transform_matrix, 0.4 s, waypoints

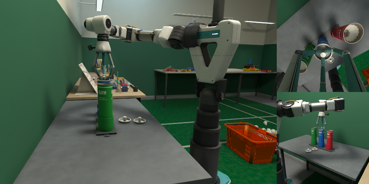R 431 -384 245, 0 0 -100, -100 -3 0, 10, tips 0 -10 199, 10 6 199, -11 7 199. Base. Camera 876 490 374, -61 -77 -20, -79 62 2
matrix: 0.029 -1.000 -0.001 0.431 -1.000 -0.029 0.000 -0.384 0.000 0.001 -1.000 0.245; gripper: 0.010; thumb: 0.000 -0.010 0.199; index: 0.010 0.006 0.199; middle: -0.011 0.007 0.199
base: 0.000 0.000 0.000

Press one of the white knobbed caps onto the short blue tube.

matrix: 0.029 -1.000 -0.002 0.430 -1.000 -0.029 0.000 -0.385 0.000 0.002 -1.000 0.251; gripper: 0.000; thumb: 0.000 0.002 0.195; index: -0.008 -0.003 0.191; middle: 0.007 -0.004 0.192
